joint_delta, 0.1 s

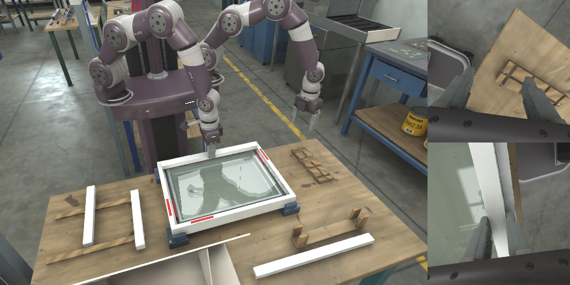R joints -49 35 24 101 1 20 -37, 306 92 90, 0 0 -100, -100 9 0, 25. L joints 50 37 19 95 0 29 -124, 323 506 120, 1 1 -100, 96 29 1, 73. Torso joints 771. Base. Camera 1036 -189 741, -73 30 -61, 39 92 -1

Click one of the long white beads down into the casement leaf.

R498512500491493498509475 L500502499498500501500500 B500500500
